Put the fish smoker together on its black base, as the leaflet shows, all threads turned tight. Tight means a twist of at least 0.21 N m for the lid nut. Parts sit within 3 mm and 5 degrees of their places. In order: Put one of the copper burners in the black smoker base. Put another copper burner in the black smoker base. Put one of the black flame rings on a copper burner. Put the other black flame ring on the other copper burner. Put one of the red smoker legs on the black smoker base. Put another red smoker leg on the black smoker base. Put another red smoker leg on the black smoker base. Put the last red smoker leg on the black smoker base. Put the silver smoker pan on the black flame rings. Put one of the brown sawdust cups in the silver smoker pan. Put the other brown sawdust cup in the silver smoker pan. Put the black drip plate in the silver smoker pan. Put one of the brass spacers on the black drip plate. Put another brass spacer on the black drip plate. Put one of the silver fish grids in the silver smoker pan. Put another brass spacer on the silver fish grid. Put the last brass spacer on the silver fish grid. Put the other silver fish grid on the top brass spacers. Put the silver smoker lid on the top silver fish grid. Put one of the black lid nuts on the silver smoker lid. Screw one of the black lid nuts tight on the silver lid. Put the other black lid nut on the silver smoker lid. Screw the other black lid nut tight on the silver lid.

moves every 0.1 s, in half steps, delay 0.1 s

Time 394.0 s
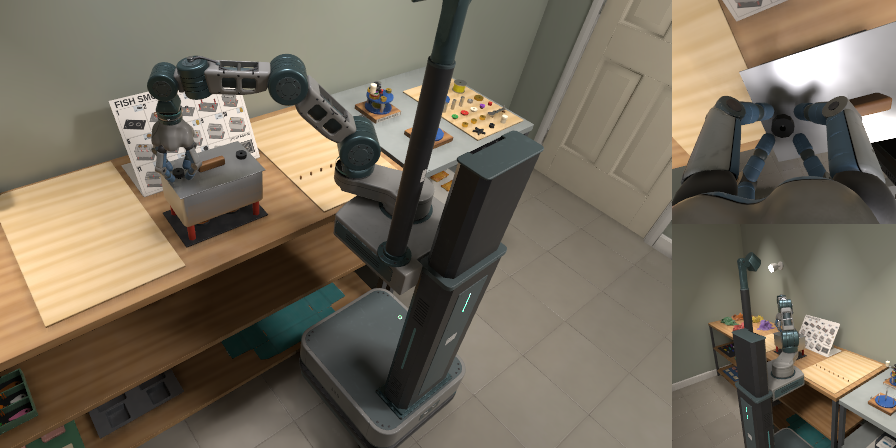C543 R412714522500600500593500464044t500468657i531500657m500532657r468500657e483645529

hold
hold
R500498500499500502500
hold
R500500500500500500500
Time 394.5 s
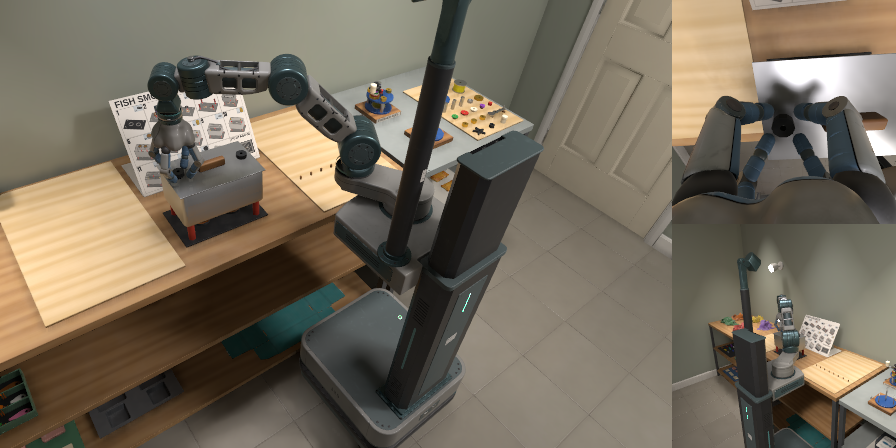C543 R411714522499600500598501479044t500468657i531500657m500532657r468500657e483645529

R500500500
hold
Rt500505500i496500500m500496500r505500500
R502500501500504500500
R500500500500506500500t500505500i496500500
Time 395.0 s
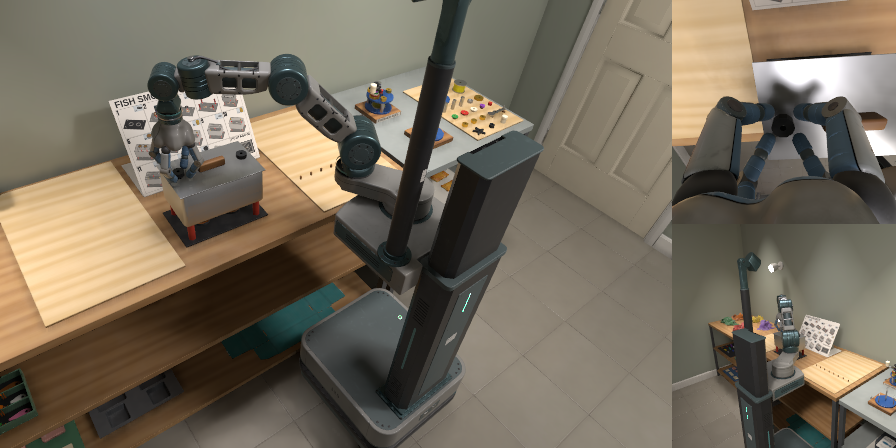C543 R411714522500600500598500478040t500471657i529500657m500530657r470500657e483645529

R500500500500508500500t500505500i496500500m500496500r505500500
R500500500500510500500t500505500i496500500r505500500
R500500500500516500500t500505500i496500500m500496500r505500500
R502498501500528500500t500499500i496500500m500496500r499500500
R502500501500558500500i501500500m500496500
